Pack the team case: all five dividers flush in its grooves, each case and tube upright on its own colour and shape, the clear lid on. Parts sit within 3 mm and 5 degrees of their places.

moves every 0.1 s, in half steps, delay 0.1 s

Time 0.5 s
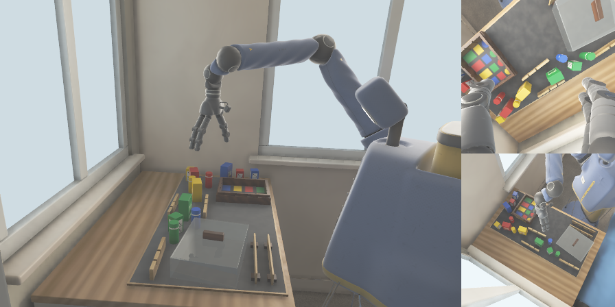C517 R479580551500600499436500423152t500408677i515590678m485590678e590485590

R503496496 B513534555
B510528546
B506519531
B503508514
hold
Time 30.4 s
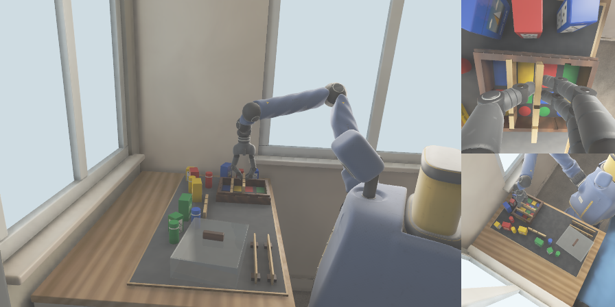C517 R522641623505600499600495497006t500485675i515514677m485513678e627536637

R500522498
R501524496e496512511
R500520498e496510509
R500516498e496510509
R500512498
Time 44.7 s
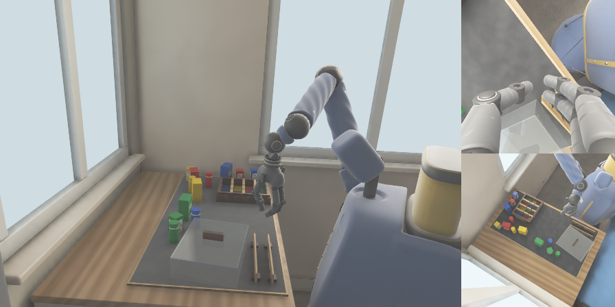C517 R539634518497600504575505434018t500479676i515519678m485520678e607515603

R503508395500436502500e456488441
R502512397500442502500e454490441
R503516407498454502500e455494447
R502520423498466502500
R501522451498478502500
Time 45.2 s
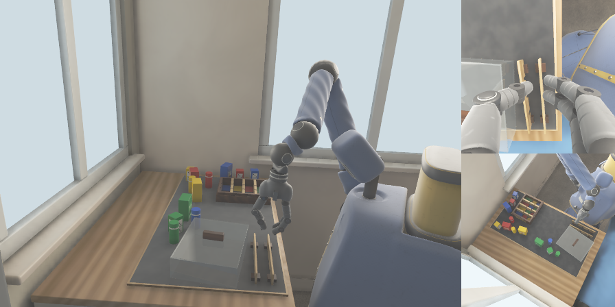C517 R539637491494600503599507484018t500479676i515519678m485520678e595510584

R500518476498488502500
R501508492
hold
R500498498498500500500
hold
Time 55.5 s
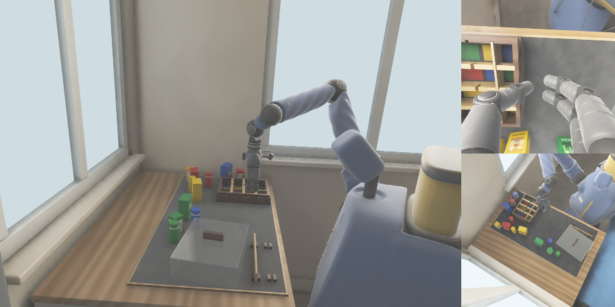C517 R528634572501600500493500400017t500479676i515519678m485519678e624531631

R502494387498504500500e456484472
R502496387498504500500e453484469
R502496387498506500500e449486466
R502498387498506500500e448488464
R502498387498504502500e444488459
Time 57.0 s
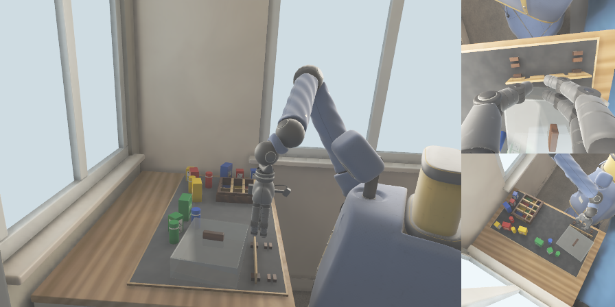C517 R530634481500600501480501402017t500479676i515519678m485519678e580516582

R500514388498504500500e448506417
R501518391e450510416
R501528405498502502500
R500534421498502502500
R501532451
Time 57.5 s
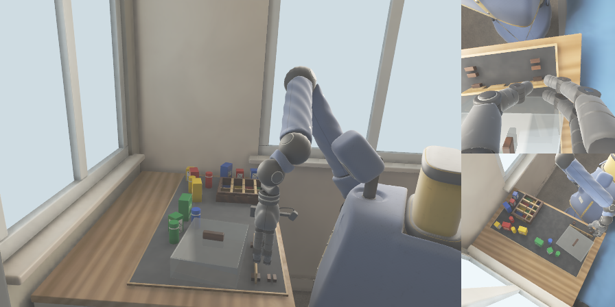C517 R530640453500600501477501403017t500479676i515519678m485519678e567517557

R500526478
R501514494
hold
hold
hold
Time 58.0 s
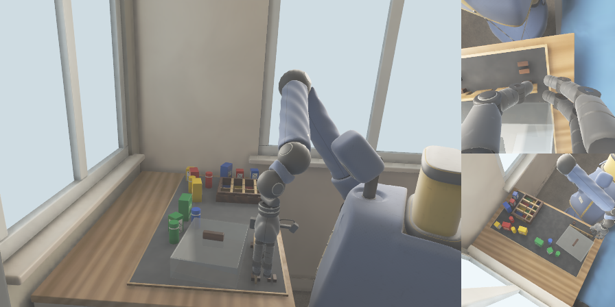C517 R530644448500600500477500403017t500479676i515519678m485519678e561520552

hold
hold
hold
R502500498
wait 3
R502504502500502500500
R503512505
R504524503e491506496
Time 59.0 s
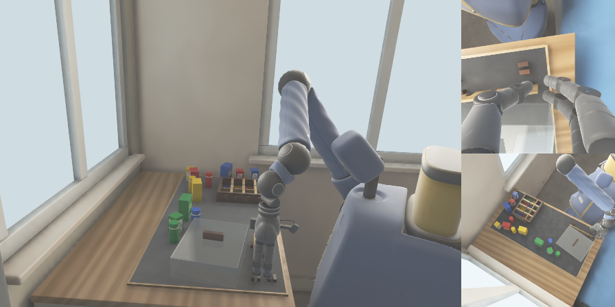C517 R531645449500600500476500403017t500479676i515519678m485519678e560520552

R502534500
R500530498
R500520500
R503508509
R502502521
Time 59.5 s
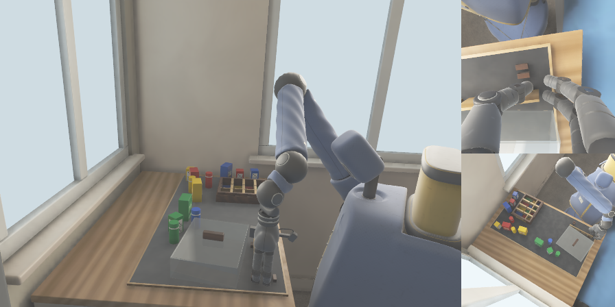C517 R531652449500600500476500403017t500479676i515519678m485519678e557523551

R501498537
R503498549
R504498556502500500500e520496548
R504498558e524494547
R504498556e519498550
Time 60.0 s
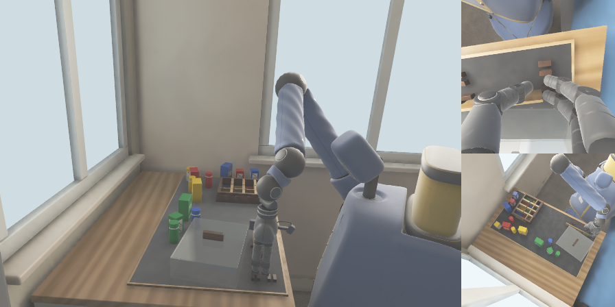C517 R531653462500600500476500403018t500479676i515519678m485519678e559523561

R504498556e517500552
R504498556e519500550
R503498551e520500546
R501500537e514502533
R502500521e509500520
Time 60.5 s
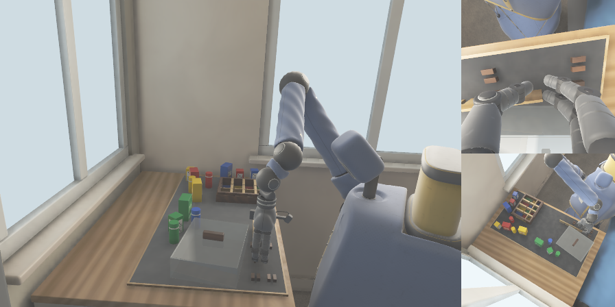C517 R532652477500600500476500403018t500479676i515519678m485519678e565523575

R501500504
R501498494
hold
hold
hold
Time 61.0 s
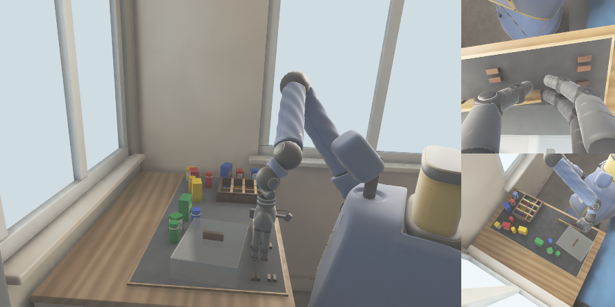C517 R532652478500600500476500403018t500479676i515519678m485519678e566522577

R500488498500494500500
R500474500500486500500
R499458504500470500500
R500446510500454500500e549474511
R499444518500444500500e556472514
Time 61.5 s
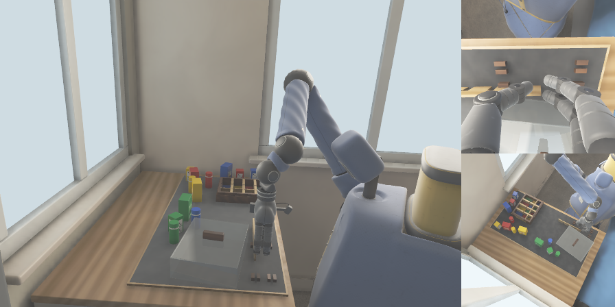C517 R532646479500600500493500400018t500479676i515519678m485519678e570520579

R497448528502438500500e555476520
R495460538502434500500e551482523
R496472542500434500500e550486525
R498482546500434498500e544488524
R495488548502434500500e541490522
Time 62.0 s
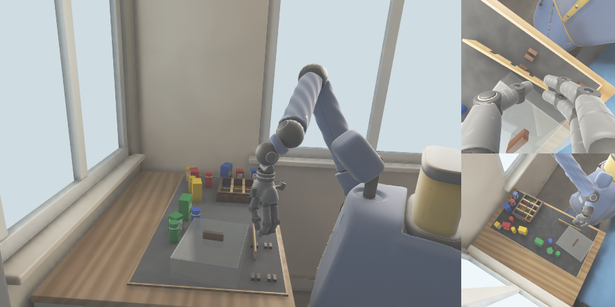C517 R531635489500600500551500414018t500479676i515519678m485519678e585514584

R495496548502434500500e537494523
R495500550502432500500e535496522
R495502552502434500500e534498524
R496508554502436500500e530500524
R497518552502440500500e522502522
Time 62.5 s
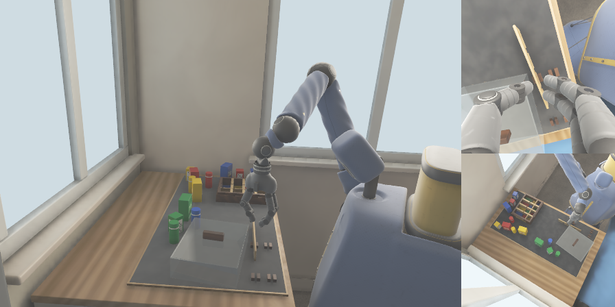C517 R529635504500600500592500461018t500479676i515519678m485519678e595513591

R496526544502448500500e513504521
R497528528502466500500e500506512
R498522512502482500500e495504507
R500510500500492500500e495502503
Re500500502
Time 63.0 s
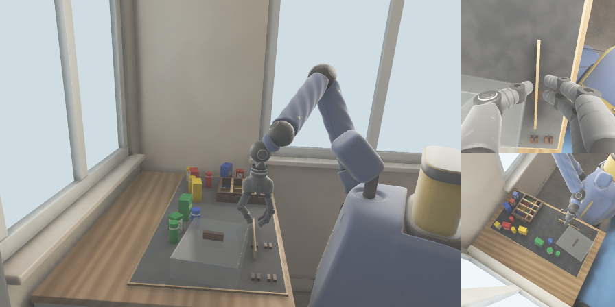C517 R528641513500600500600500495018t500479676i515519678m485519678e598514595

hold
hold
R498508500
R496518501502498500500
R496528499
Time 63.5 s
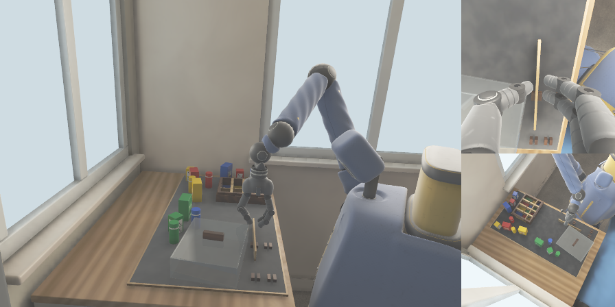C517 R528643513500600500600500496018t500479676i515519678m485519678e597514596

R498534498
R500532498
R500522498t500504500i500496500m500496500
R503510496
R503502496500498502500t500504500i500495500m500495500
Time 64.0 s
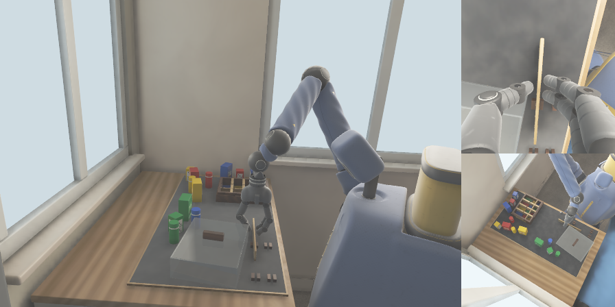C517 R528651514500600501600500496014t500481676i515518678m485518678e591516595

Rt500504500i500495500m500495500
R500498498500500500500t500504500i500495500m500495500
Rt500504500i500495500m500495500
Rt500504500i500495500m500495500
Rt500504498i500497498m500497498
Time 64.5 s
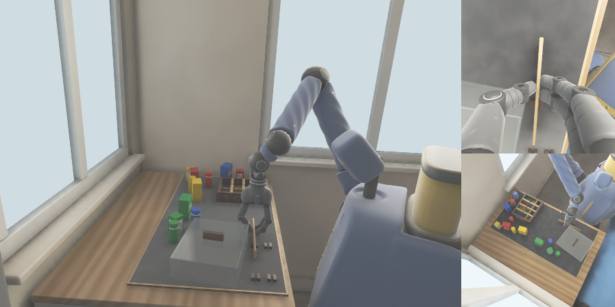C517 R528651513500600500600500497003t500486677i515512678m485512678e591517596

Rt500513493i500490495m500490495
R500496498t500522488i500484492m500484492
R500486498t500523488i500482492m500482492
R500470498e522492500
R500444498500502500500m500482492e539484499
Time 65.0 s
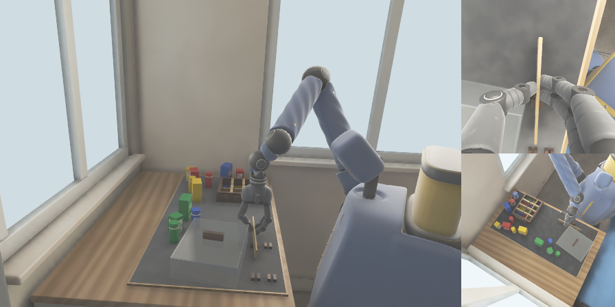C517 R528649513500600500600500497000t500488675i515510677m485511677e592516596

R500422500500506500500e551480501
R501420514500512500500e555484508
R502432533500518500500e556492518
R502454559500526498500e546506537
R501476584500534498500e524530569
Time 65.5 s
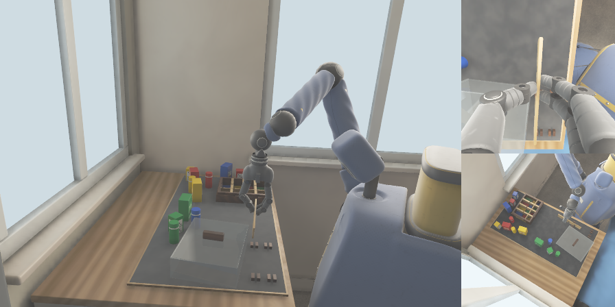C517 R528630519500600500599500486000t500488675i515510677m485511677e606512598

R500490600500542498500e522538579
R501498608500548498500e537532566
R503500608502552498500e545526555
R503498608502556498500e544524551
R503498608502558498500e544526549
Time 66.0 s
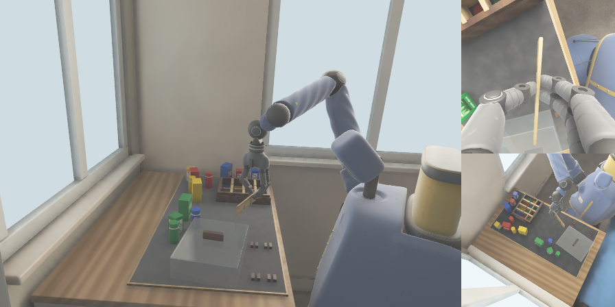C517 R528629548501600498583498445000t500488675i515510677m485511677e616521616

R501500610502558498500e542528546
R501502610502560498500e541528544
R502502610502558500500e537528541
R502502610502556500500e536528539
R502504610502554498500e532528534
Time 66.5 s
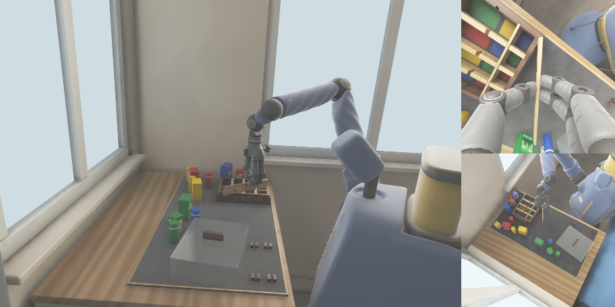C517 R529629579501600497542497409000t500488675i515510677m485511677e628529630

R501508610502550498500e529528532
R501512608504544499500e525528531
R503516598504536501500e519528530
R502520582504526501500e515528527
R501522553502516500500e507522519
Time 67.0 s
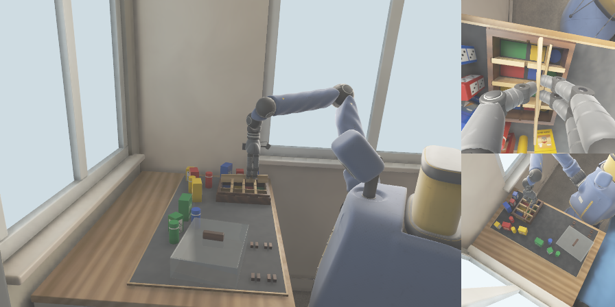C517 R529632608500600496502496400000t500488675i515510677m485511677e636537639

R499520526502510500500e499516514
R499510508
R500502500
hold
R500496498502500500500
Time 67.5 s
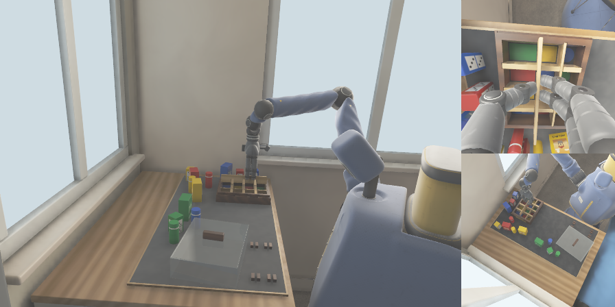C517 R529636614500600497496497400000t500488675i515510677m485511677e637540642

hold
hold
hold
R501496496
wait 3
R499500496498502500500
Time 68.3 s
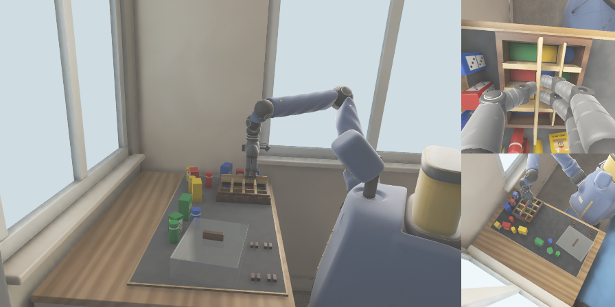C517 R529636614500600497496497400000t500488675i515510677m485511677e637540642

R499504496496502497500
R501504496
R501504496
R503504496
R502504498
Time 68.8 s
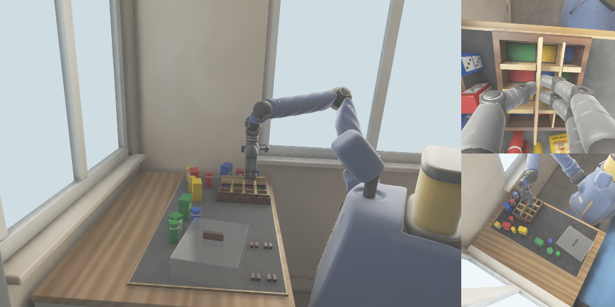C517 R529638614501600496495496400000t500488675i515510677m485511677e636540642

R500504498
R500504498
R500504498
R500504498
hold
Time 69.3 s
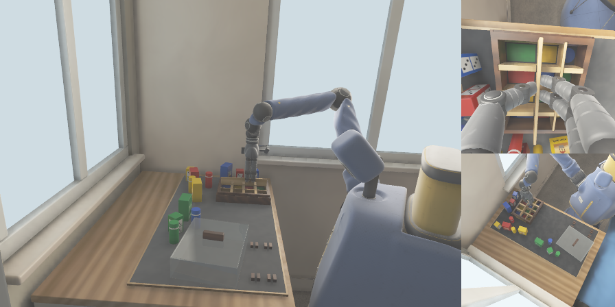C517 R529640614501600496495496400000t500488675i515510677m485511677e636541643

Rt500521490m500482491
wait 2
R500504498
R500512498498500502500
R500516498
R500514498
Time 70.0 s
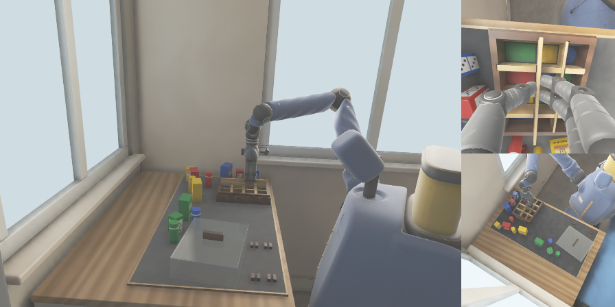C517 R529641614501600495495495400000t500488675i515510677m485511677e636543645

R501510496
R501506496
hold
hold
hold
